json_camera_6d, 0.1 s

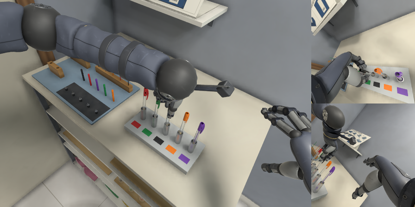R 232 76 385, -10 -6 99, 0 -100 -6, 96, tips 15 -12 123, 21 106 124, 4 106 125, -13 107 122, -28 104 102. L 43 17 543, -8 68 73, -6 72 -69, 24, tips 15 -28 124, 23 -66 126, 6 -66 125, -10 -40 66, -21 -39 59. Base. Camera 553, 8 -68 -72
{"right": {"position": [0.232, 0.076, 0.385], "rotation": [-0.995, 0.003, -0.104, 0.004, -0.998, -0.065], "gripper": 0.096, "thumb": [0.015, -0.012, 0.123], "index": [0.021, 0.106, 0.124], "middle": [0.004, 0.106, 0.125], "ring": [-0.013, 0.107, 0.122], "little": [-0.028, 0.104, 0.102]}, "left": {"position": [0.043, 0.017, 0.543], "rotation": [0.995, 0.099, 0.014, -0.062, 0.723, -0.688], "gripper": 0.024, "thumb": [0.015, -0.028, 0.124], "index": [0.023, -0.066, 0.126], "middle": [0.006, -0.066, 0.125], "ring": [-0.010, -0.040, 0.066], "little": [-0.021, -0.039, 0.059]}, "base": [0.000, 0.000, 0.000]}

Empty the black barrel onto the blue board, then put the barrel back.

{"right": {"position": [0.232, 0.076, 0.385], "rotation": [-0.995, 0.003, -0.103, 0.003, -0.998, -0.065], "gripper": 0.096, "thumb": [0.015, -0.012, 0.123], "index": [0.021, 0.106, 0.124], "middle": [0.004, 0.106, 0.125], "ring": [-0.013, 0.107, 0.122], "little": [-0.028, 0.104, 0.102]}, "left": {"position": [0.043, 0.017, 0.543], "rotation": [0.992, 0.124, -0.010, -0.097, 0.719, -0.688], "gripper": 0.024, "thumb": [0.015, -0.027, 0.124], "index": [0.023, -0.066, 0.126], "middle": [0.006, -0.067, 0.125], "ring": [-0.010, -0.040, 0.066], "little": [-0.021, -0.039, 0.059]}, "base": [0.000, 0.000, 0.000]}
